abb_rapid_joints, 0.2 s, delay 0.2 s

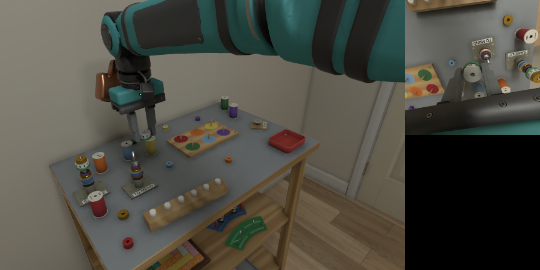R joints 3 3 97 0 80 -3, 689 -33 155, 0 0 -100, 0 100 0, 32. Camera 182 214 456, 66 -56 -50, -66 -75 -3
MoveAbsJ [3.0,3.1,96.7,0.0,79.8,-2.9], vmax, fine, tool0;
g_MoveTo 31.9;

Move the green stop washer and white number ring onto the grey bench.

MoveAbsJ [12.7,1.3,99.7,-0.2,78.7,-12.6], vmax, fine, tool0;
g_MoveTo 27.0;
